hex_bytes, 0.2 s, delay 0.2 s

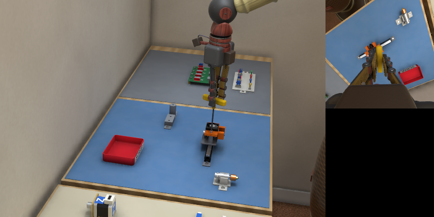R 188 657 1466, 0 100 0, -61 0 -79, 14. Camera 844, 2 43 90, 100 -4 0

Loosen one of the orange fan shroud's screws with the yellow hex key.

7FB8077C47EB7FF86DFF9
